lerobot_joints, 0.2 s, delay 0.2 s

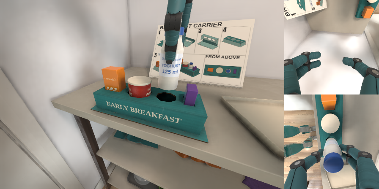R joints 125 36 -83 102 106 -82 92, 404 44 154, 2 1 -100, 100 -1 2, 35, tips 0 -26 144, 12 26 146, -12 25 146. L joints 156 41 -113 60 -74 109 -149, 567 192 436, 21 53 -82, -98 12 -18, 49, tips 0 34 131, 12 -32 132, -12 -33 132. Torso joints 428. Base. Head 20 28. Camera 188 30 170, 83 30 -47, 34 -94 0
{"right_j1.pos": 124.9, "right_j2.pos": 36.4, "right_j3.pos": -82.8, "right_j4.pos": 102.4, "right_j5.pos": 105.6, "right_j6.pos": -81.9, "right_j7.pos": 92.3, "right_grip.pos": 27, "right_thumb_x.pos": 0.0, "right_thumb_y.pos": -25.9, "right_thumb_z.pos": 144.4, "right_index_x.pos": 11.5, "right_index_y.pos": 26.0, "right_index_z.pos": 146.2, "right_middle_x.pos": -11.5, "right_middle_y.pos": 25.5, "right_middle_z.pos": 146.0, "left_j1.pos": 156.2, "left_j2.pos": 41.1, "left_j3.pos": -113.3, "left_j4.pos": 60.3, "left_j5.pos": -74.4, "left_j6.pos": 109.1, "left_j7.pos": -149.5, "left_grip.pos": 39, "left_thumb_x.pos": 0.0, "left_thumb_y.pos": 33.9, "left_thumb_z.pos": 130.8, "left_index_x.pos": 11.5, "left_index_y.pos": -32.5, "left_index_z.pos": 132.1, "left_middle_x.pos": -11.5, "left_middle_y.pos": -32.7, "left_middle_z.pos": 132.1, "t1.pos": 428.3, "forward.pos": 0.0, "left.pos": 0.0, "turn_left.pos": 0.0, "pan.pos": 19.7, "tilt.pos": 28.1}

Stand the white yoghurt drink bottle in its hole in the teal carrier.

{"right_j1.pos": 123.3, "right_j2.pos": 36.1, "right_j3.pos": -83.8, "right_j4.pos": 102.9, "right_j5.pos": 103.7, "right_j6.pos": -80.6, "right_j7.pos": 92.6, "right_grip.pos": 15, "right_thumb_x.pos": 0.0, "right_thumb_y.pos": -2.9, "right_thumb_z.pos": 135.5, "right_index_x.pos": 11.5, "right_index_y.pos": 6.0, "right_index_z.pos": 140.2, "right_middle_x.pos": -11.5, "right_middle_y.pos": 6.4, "right_middle_z.pos": 139.9, "left_j1.pos": 156.2, "left_j2.pos": 41.2, "left_j3.pos": -113.3, "left_j4.pos": 60.4, "left_j5.pos": -74.4, "left_j6.pos": 109.1, "left_j7.pos": -149.5, "left_grip.pos": 40, "left_thumb_x.pos": 0.0, "left_thumb_y.pos": 34.2, "left_thumb_z.pos": 131.3, "left_index_x.pos": 11.5, "left_index_y.pos": -32.8, "left_index_z.pos": 132.2, "left_middle_x.pos": -11.5, "left_middle_y.pos": -33.3, "left_middle_z.pos": 132.3, "t1.pos": 428.3, "forward.pos": 0.1, "left.pos": 0.0, "turn_left.pos": 0.0, "pan.pos": 19.8, "tilt.pos": 28.1}
